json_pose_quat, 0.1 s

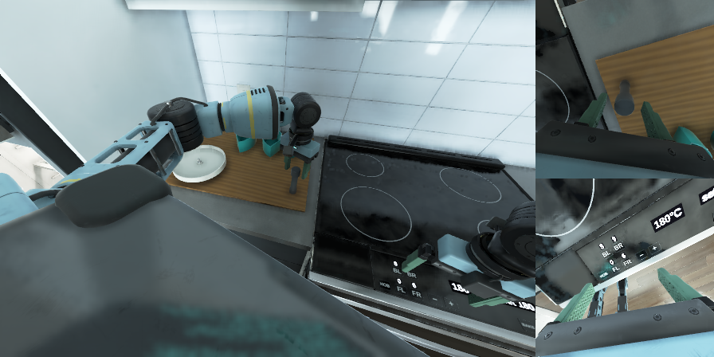R 380 -206 1015, 0 0 -100, 0 -100 0, 110. L 521 199 1031, 0 -1 -100, 19 98 -1, 60. Base. Head 32 45. Camera 91 43 1438, 60 37 -71, 53 -85 0
{"right": {"position": [0.380, -0.206, 1.015], "rotation": [0.001, -1.000, 0.000, -0.001], "gripper": 0.110}, "left": {"position": [0.521, 0.199, 1.031], "rotation": [0.001, 0.093, 0.996, -0.005], "gripper": 0.060}, "base": [0.000, 0.000, 0.000], "head": [0.557, 0.785]}

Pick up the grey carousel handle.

{"right": {"position": [0.380, -0.207, 1.015]}, "left": {"position": [0.521, 0.199, 1.014], "rotation": [0.002, 0.093, 0.996, -0.005]}, "head": [0.556, 0.784]}
